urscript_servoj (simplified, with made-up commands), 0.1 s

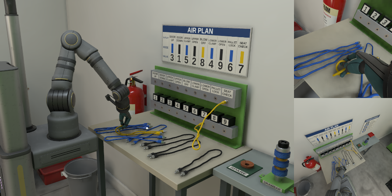R joints -53 24 -77 141 -111 -47 103, 334 -24 887, -35 23 -91, 93 14 -33, 0, tips 17 62 94, 19 66 106, 4 33 99. Torso joints 553. Base. Camera -355 -1158 1426, 58 77 -28, 80 -60 0
servoj([-0.9204, 0.4172, -1.3361, 2.4559, -1.9339, -0.8283, 1.7911])
rq_move(255)
set_thumb([0.017, 0.062, 0.094])
set_index([0.019, 0.066, 0.106])
set_middle([0.004, 0.033, 0.099])
set_torso([0.553])
set_base([0.000, 0.000, 0.0000])

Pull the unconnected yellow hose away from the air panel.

servoj([-0.9182, 0.4181, -1.3343, 2.4556, -1.9334, -0.8287, 1.7909])
rq_move(219)
set_thumb([0.013, 0.020, 0.106])
set_index([0.015, 0.081, 0.106])
set_middle([0.005, 0.029, 0.072])
